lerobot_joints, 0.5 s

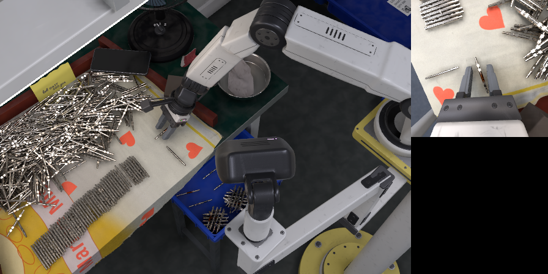R joints -24 74 81 83 27 50, 579 298 14, 13 54 -83, 97 -23 0, 26. Camera -15 665 1302, 35 -30 -89, -69 -73 -2
{"j1.pos": -23.7, "j2.pos": 74.0, "j3.pos": 80.5, "j4.pos": 82.9, "j5.pos": 26.5, "j6.pos": 50.2, "grip.pos": 38}

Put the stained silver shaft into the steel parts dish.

{"j1.pos": -23.7, "j2.pos": 74.0, "j3.pos": 80.5, "j4.pos": 83.0, "j5.pos": 26.5, "j6.pos": 50.2, "grip.pos": 0}
